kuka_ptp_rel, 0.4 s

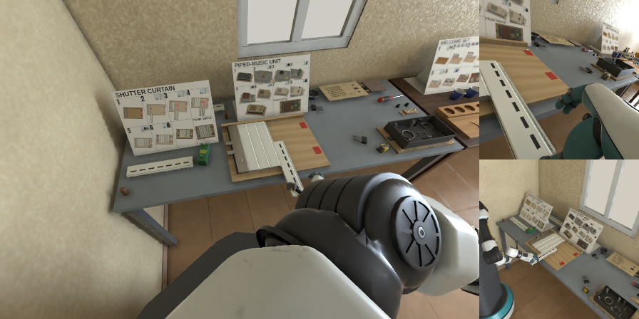R joints -58 38 107 -44 -60 148, 137 -500 846, 36 -22 -91, 11 -95 28, 72, tips 15 3 125, 23 90 126, 6 90 126, -10 40 66, -21 39 60. Torso joints 449. Base. Head -42 54. Camera 41 -54 1542, 44 -39 -81, -67 -74 0

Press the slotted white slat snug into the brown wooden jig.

PTP_REL {A1 2.57, A2 -3.11, A3 -7.17, A4 -8.82, A5 5.57, A6 3.83}
GRIP(72.5)
